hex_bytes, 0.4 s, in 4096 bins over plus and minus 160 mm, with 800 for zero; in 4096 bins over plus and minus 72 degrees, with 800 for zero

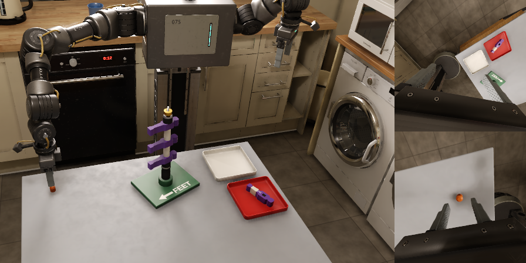R -438 989 1051, 0 100 0, -33 0 94, 50. L 352 622 1345, 0 100 0, -44 0 -90, 110. Camera 1050, 4 58 81, 100 -7 0

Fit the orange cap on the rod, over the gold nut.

7FB7F099C8008008008B9800800800800800800000
